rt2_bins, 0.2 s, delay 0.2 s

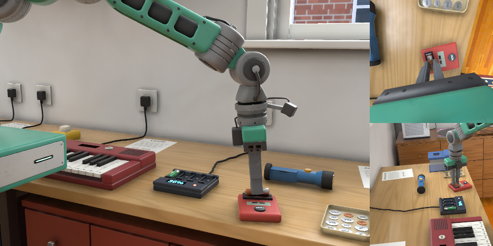R 569 360 46, 10 4 -99, 34 -94 0, 13. Camera 791 -468 355, -43 88 -19, 90 43 1

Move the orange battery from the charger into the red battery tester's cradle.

0 128 128 125 125 135 128 254
